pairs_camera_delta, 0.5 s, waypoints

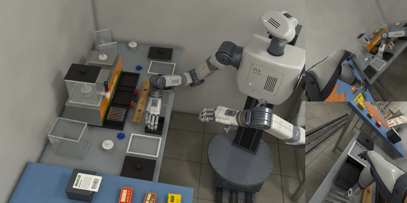R 22 102 1910, 0 68 73, -18 72 -67, 96, tips 15 -23 117, 21 117 117, 4 117 119, -13 118 115, -28 114 95. L 255 88 1386, -32 51 80, 81 59 -5, 96, tips 15 12 123, 21 -106 124, 4 -106 125, -13 -107 122, -28 -104 102. Base. Camera 1527, 1 -68 -73

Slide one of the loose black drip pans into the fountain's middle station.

R: position x=+1 y=+12 z=+10 rotation rx=-0.1 ry=-0.2 rz=+0.1 thumb thumb_x=+0 thumb_y=+0 thumb_z=+0 index index_x=+0 index_y=+0 index_z=+0 middle middle_x=+0 middle_y=-1 middle_z=+0 ring ring_x=+0 ring_y=+0 ring_z=+0 little little_x=+0 little_y=+0 little_z=+0 | L: position x=+0 y=-1 z=+0 | base forward=+0 left=+0 turn_left=+0.0
